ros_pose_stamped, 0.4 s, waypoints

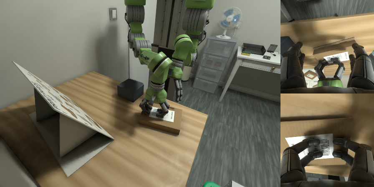R 469 198 29, 1 0 -100, 24 -97 0, 28, tips 18 -23 128, 18 21 128, -18 21 128, -18 -20 128. L 340 199 78, 34 -5 -94, 12 99 0, 126, tips 18 74 147, 18 -74 146, -18 -74 147, -18 74 147. Base. Camera 907 393 468, -70 -44 -56, -55 83 3
right_pose: {position: {x: 0.4685, y: 0.1977, z: 0.0285}, orientation: {x: 0.993, y: 0.119, z: 0.003, w: 0.002}}
right_gripper: {position: 0.0280}
right_thumb: {thumb_x: 0.0184, thumb_y: -0.0231, thumb_z: 0.1281}
right_index: {index_x: 0.0184, index_y: 0.0208, index_z: 0.1284}
right_middle: {middle_x: -0.0184, middle_y: 0.0207, middle_z: 0.1280}
right_ring: {ring_x: -0.0184, ring_y: -0.0196, ring_z: 0.1277}
left_pose: {position: {x: 0.3397, y: 0.1993, z: 0.0779}, orientation: {x: 0.060, y: 0.983, z: -0.012, w: 0.173}}
left_gripper: {position: 0.1261}
left_thumb: {thumb_x: 0.0185, thumb_y: 0.0742, thumb_z: 0.1466}
left_index: {index_x: 0.0184, index_y: -0.0739, index_z: 0.1464}
left_middle: {middle_x: -0.0184, middle_y: -0.0742, middle_z: 0.1467}
left_ring: {ring_x: -0.0184, ring_y: 0.0744, ring_z: 0.1467}
base: {forward: 0.0000, left: 0.0000, turn_left: 0.000}

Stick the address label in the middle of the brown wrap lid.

right_pose: {position: {x: 0.4691, y: 0.1982, z: 0.0296}, orientation: {x: 0.993, y: 0.119, z: 0.003, w: 0.002}}
right_gripper: {position: 0.0515}
right_thumb: {thumb_x: 0.0184, thumb_y: -0.0369, thumb_z: 0.1342}
right_index: {index_x: 0.0184, index_y: 0.0311, index_z: 0.1309}
right_middle: {middle_x: -0.0184, middle_y: 0.0319, middle_z: 0.1307}
right_ring: {ring_x: -0.0184, ring_y: -0.0324, ring_z: 0.1310}
left_pose: {position: {x: 0.3398, y: 0.1995, z: 0.0778}, orientation: {x: 0.060, y: 0.983, z: -0.012, w: 0.173}}
left_thumb: {thumb_x: 0.0184, thumb_y: 0.0733, thumb_z: 0.1467}
left_index: {index_x: 0.0184, index_y: -0.0734, index_z: 0.1472}
left_middle: {middle_x: -0.0184, middle_y: -0.0736, middle_z: 0.1464}
left_ring: {ring_x: -0.0184, ring_y: 0.0737, ring_z: 0.1466}
base: {forward: -0.0001, left: -0.0001, turn_left: 0.000}
